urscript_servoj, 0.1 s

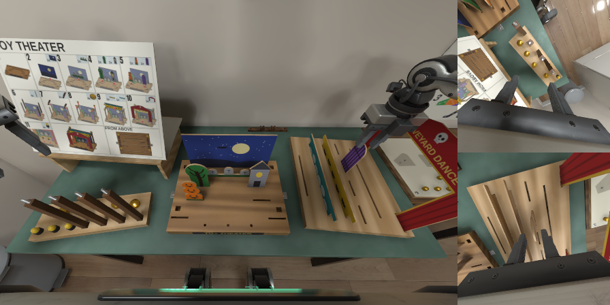R joints 96 69 -108 91 -88 78 26, 443 -409 151, 0 0 -100, -8 -100 0, 30. L joints 122 93 -104 128 -80 105 -99, 290 375 283, 0 0 -100, -71 71 0, 60. Torso joints 421. Base. Head 0 52. Camera 115 0 527, 61 0 -79, 0 -100 0
servoj([1.6738, 1.2044, -1.8856, 1.5908, -1.5380, 1.3531, 0.4613]) # right
rq_move(185) # right
servoj([2.1372, 1.6293, -1.8210, 2.2276, -1.3993, 1.8401, -1.7291]) # left
rq_move(116) # left
set_torso([0.421])
set_base([0.000, 0.000, 0.0000])
set_head([0.0011, 0.9087])

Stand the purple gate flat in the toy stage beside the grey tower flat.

servoj([1.6268, 1.1899, -1.8952, 1.5714, -1.5499, 1.2988, 0.4597]) # right
set_base([0.000, 0.000, 0.0002])
set_head([0.0005, 0.9077])
